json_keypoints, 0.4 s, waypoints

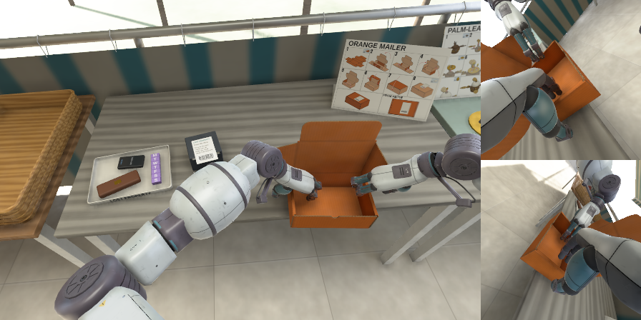R 581 -123 881, 31 -3 -95, 11 99 0, 56, tips 21 20 153, 30 96 154, 6 96 154. L 621 107 824, 23 1 -97, 9 100 3, 87, tips 21 -5 153, 30 -111 155, 6 -112 154. Base. Camera 167 278 1590, 63 -1 -78, -7 -100 -4
{"right": {"points": [543.4, -118.6, 995.4, 576.4, -160.3, 881.4, 584.8, -85.3, 881.4], "thumb": [21.2, 20.0, 153.3], "index": [30.0, 96.0, 154.2], "middle": [6.1, 95.9, 154.3]}, "left": {"points": [594.3, 105.5, 941.3, 626.2, 160.2, 826.3, 616.7, 54.2, 822.6], "thumb": [20.8, -4.6, 153.1], "index": [29.8, -111.4, 154.8], "middle": [5.8, -111.6, 154.4]}, "base": [0.0, 0.0, 0.000]}

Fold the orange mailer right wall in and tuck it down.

{"right": {"points": [548.3, -108.4, 922.5, 611.1, -153.1, 823.0, 619.0, -77.9, 822.9], "thumb": [21.3, 19.8, 153.3], "index": [30.1, 95.7, 154.1], "middle": [6.1, 96.0, 154.2]}, "left": {"points": [607.5, 125.7, 936.0, 653.7, 176.1, 824.0, 643.4, 70.5, 822.6], "thumb": [20.9, -4.7, 153.1], "index": [30.4, -111.1, 154.2], "middle": [5.8, -111.8, 154.5]}, "base": [0.1, 0.1, 0.000]}
